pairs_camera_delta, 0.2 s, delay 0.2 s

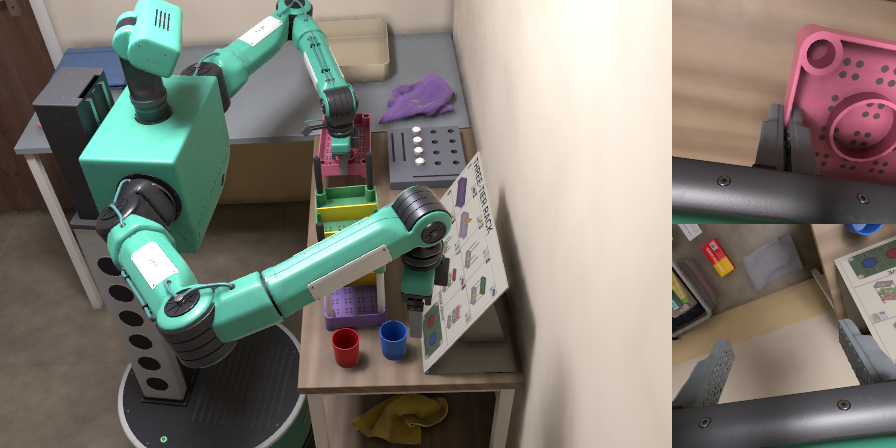R 141 142 1211, 6 74 67, 21 -67 72, 88. L 21 -147 1920, 7 74 67, 5 -67 74, 3. Base. Camera 1269, -7 -74 -67

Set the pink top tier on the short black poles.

R: position x=+0 y=+0 z=+0 | L: position x=-7 y=-55 z=-87 rotation rx=+0.1 ry=+0.0 rz=+0.1 grip=-3 | base forward=+0 left=+0 turn_left=+0.0
